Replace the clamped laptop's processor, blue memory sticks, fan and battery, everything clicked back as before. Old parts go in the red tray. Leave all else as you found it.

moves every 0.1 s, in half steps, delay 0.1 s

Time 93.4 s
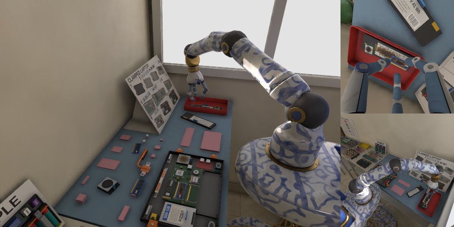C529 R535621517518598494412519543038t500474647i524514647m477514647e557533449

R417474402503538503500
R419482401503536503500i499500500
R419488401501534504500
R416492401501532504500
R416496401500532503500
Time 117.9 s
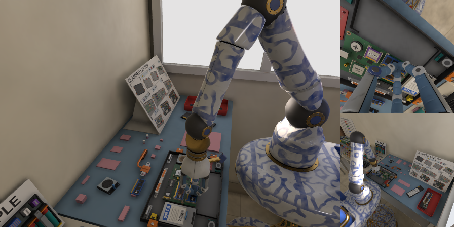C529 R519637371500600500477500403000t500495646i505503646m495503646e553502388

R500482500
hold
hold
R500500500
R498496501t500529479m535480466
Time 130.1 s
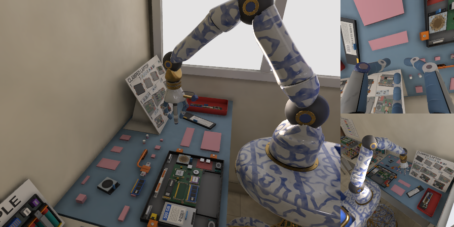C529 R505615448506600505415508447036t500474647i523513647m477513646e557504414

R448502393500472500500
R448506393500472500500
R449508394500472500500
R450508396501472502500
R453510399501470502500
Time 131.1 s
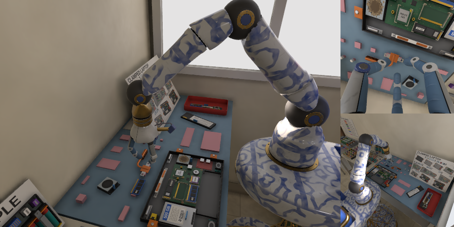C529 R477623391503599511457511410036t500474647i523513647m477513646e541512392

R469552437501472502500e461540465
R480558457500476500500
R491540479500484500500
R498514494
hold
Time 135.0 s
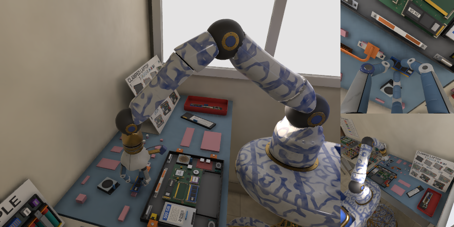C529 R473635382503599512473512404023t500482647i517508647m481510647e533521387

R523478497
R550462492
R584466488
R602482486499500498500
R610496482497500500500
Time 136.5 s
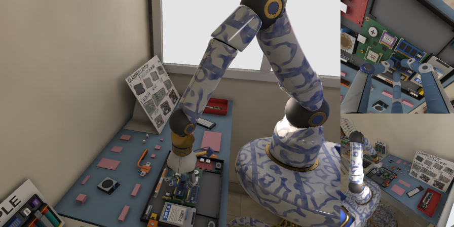C529 R509633377502600510473510404023t500482647i517508647m481510647e551503384

R503520497502502499500
R502522499
R500516500
hold
hold
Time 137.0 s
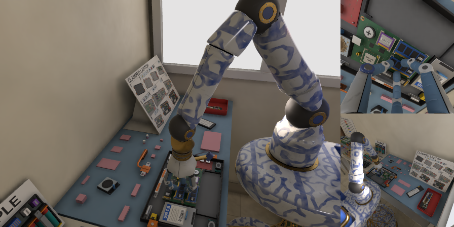C529 R509637376502599510472511404023t500482647i517508647m481510647e548505383

hold
Rt500503498i494498497m507498497
Rt500498499i500502499m502500499
Rt500494500i504504500m498502500
Ri505505500m498503500
Ri505505501
Ri502502500m497504501
hold
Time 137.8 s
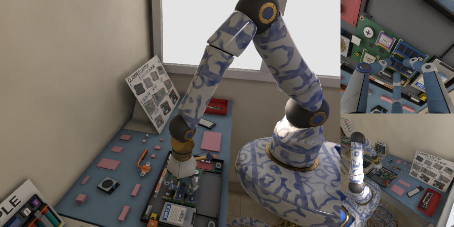C529 R509637376502599510472511404031t500476647i520512646m480511646e548506383

Rm498503501
hold
Ri502502501m500501500
Rm501499500
R500492500
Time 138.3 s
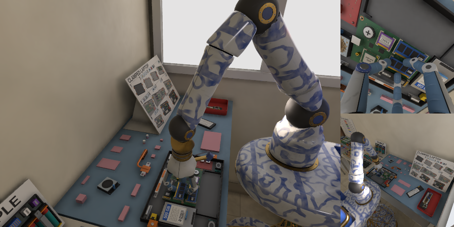C529 R509637376503599510473511404033t500476647i520512646m478513647e548506383

R500484500i503502501
R501486502i501500501
Ri500499500
Ri499499500
hold
Rt500503500i497498500m503498500
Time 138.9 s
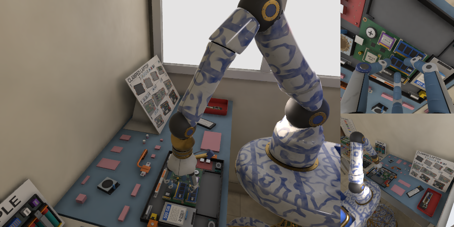C529 R509635376503599510473511404033t500476647i522512647m479513647e550504384

R499500498t500505500i495497500m505497500
R500500497498500501500t500505500i495497500m505497500
R500500497496500501500t500505500i495497500m505497500
R500498497496500501500t500505500i495497500m505497500
R497500497496500501500t500505500i495497500m505497500
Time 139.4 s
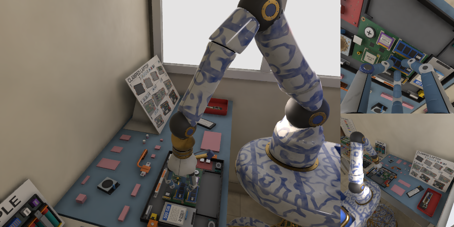C529 R509635376502600509472509404020t500482647i516509647m485509647e550504384

R499500496494500502500t500505500i494497499m505497499
Rt500505500i494497499m505497499
R499498498496500501500t500505500i495497500m505497500
R499500496496500501500t500505500i496498500
R500500497496500501500t500505500i495497500m504497500
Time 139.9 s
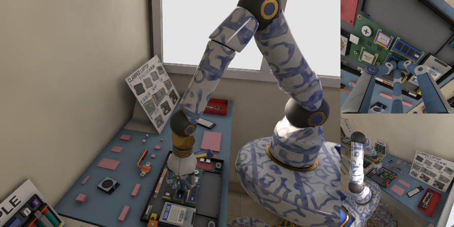C529 R509635375501600504472505404003t500490647i508505647m492505647e550504386

R500500497496500501500t500505500m504497500
R500500497496500501500t500508496i489494494m511493494
R500502497496500501500t500505497i493496496m507496496
R502506499496500501500t500505497m507496496
R500512500t500505498
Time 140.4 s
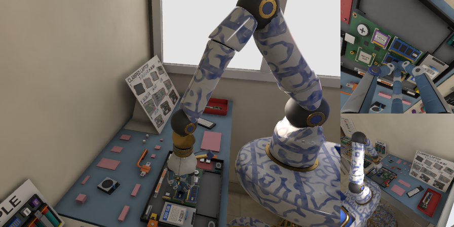C529 R509636374500600500472500404000t500493647i506504647m494504647e550504388

R500518500
R500522500
R500528500t500516491i480489487m519489487
R500530500t500526482i468482472m531482472
Rt500531477i463479463m537479463
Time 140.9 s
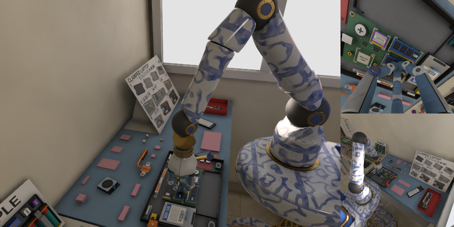C529 R509637374499600500472500404000t500494646i506503647m494503647e549505388

hold
hold
R500516500
R500502500
R500490500
R500480500
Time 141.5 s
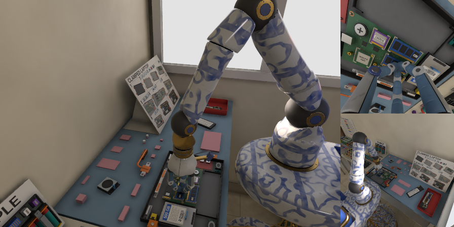C529 R509636374500600500472500404000t500495646i505503646m495503646e550504389

R500482500i464479464m535479464
hold
hold
hold
R502486506500528500500t500529479i465479465m535479465
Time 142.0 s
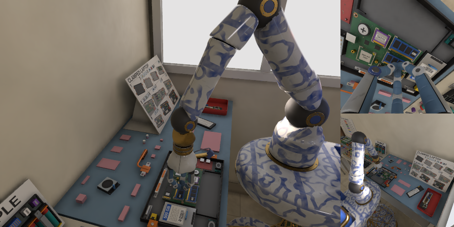C529 R509634374500600500472500404000t500495646i505503646m495503646e551503389

R505472512500558500500t500520485i473485476m526485476
R508470519500580500500t500502496i493497493m507496493
R509478529499592498500t500488500i509506500m491506500
R511486538499598498500t500488501i511507501m489507501
R513490544500600500500i509506502
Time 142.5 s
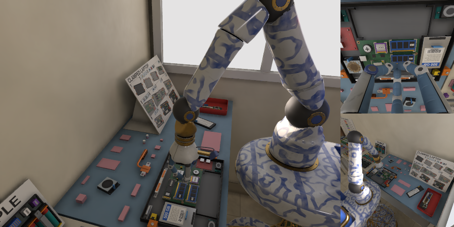C529 R511628380500600500416500446011t500485645i511507645m489507645e558499387

R515492547500600500500m495503501
R515494550500600500500
R516498551499600498500
R516500551500600497500t500501500i500499500m500499500
R516500554502600499500
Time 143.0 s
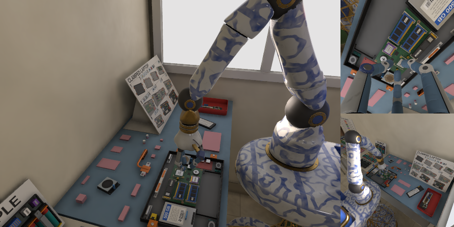C529 R514627392500600499404500527021t500482646i516510647m484510646e561497387

R515502553500598500500i499499500m501499500
R515504550500598500500
R515506547502600499500
R514508545502600499500
R513512541500598500500
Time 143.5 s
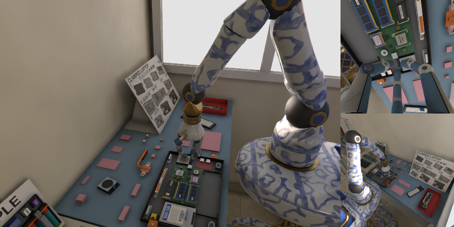C529 R519628406500600500472500596018t500483646i515509647m485509646e560498387

R511518532500590500500
R507520521500576500500
R503514510502546499500
R501506504
hold
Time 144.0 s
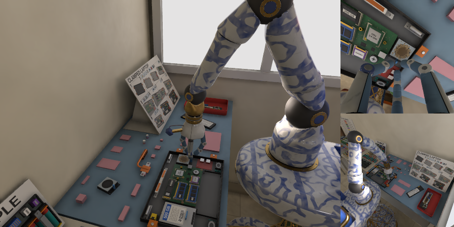C529 R520632412500600500527500596018t500483646i515509647m485509646e556500386

hold
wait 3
R499500498
hold
hold
hold
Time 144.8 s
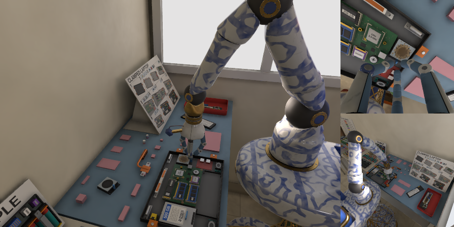C529 R520632411500600500526500597018t500483646i515509647m485509646e555500386

R503512500
R503524500
R501526502
R501520502
R500510500
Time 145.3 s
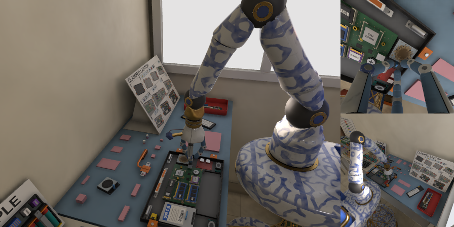C529 R521637411501600500526500597018t500483646i515509647m485509646e552503388

hold
hold
Rt500504500i496498500m504498500
hold
Rt500504500i496497500m504498500
Rt500504500i496497500m504497500
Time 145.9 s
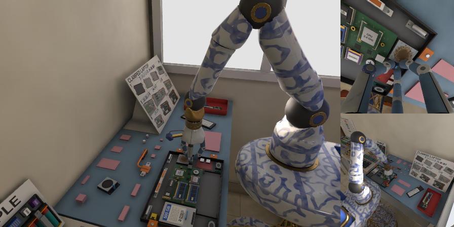C529 R521637411500600500526500597010t500487646i511507646m489507647e552503388

Rt500504500i496497500m504497500
Rt500504500i496498500m504497500
Rt500499500i498499500m505497500
Rt500503499i497498498m504498498
Rt500506497i493496496m507496495
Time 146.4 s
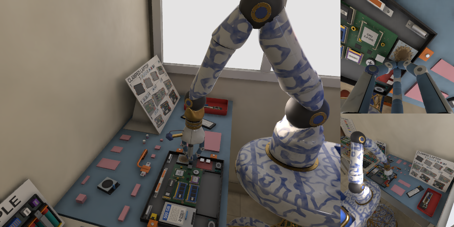C529 R521637411500600500526500597004t500488647i508505647m492504648e552503388

hold
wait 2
R500492500
R500480500
R500466500
R500460500
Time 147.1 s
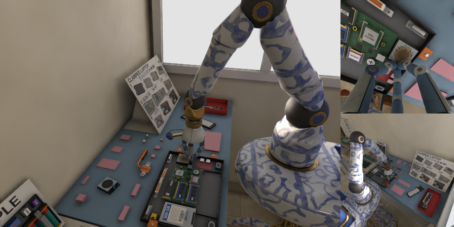C529 R521635411500600500526500597002t500489647i507505646m493504646e553502387

R500472500
hold
hold
R500500500i495495496m505496497
R503494503
